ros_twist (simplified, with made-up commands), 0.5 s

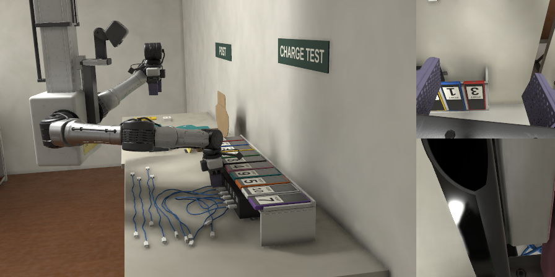R 605 -166 43, 11 3 -99, 22 -97 0, 16. L 330 207 347, 0 0 -100, 0 100 0, 94. Base. Camera 686 -1866 613, -6 97 -23, 100 5 -3

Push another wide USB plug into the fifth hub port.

right_twist: {linear: {x: -0.004, y: -0.001, z: 0.007}, angular: {x: 0.00, y: 0.00, z: 0.00}}
right_gripper: {position: 0.031}
left_twist: {linear: {x: 0.000, y: 0.000, z: 0.000}, angular: {x: 0.00, y: 0.00, z: 0.00}}
left_gripper: {position: 0.094}
cmd_vel: {linear: {x: 0.000, y: 0.000}, angular: {z: 0.000}}
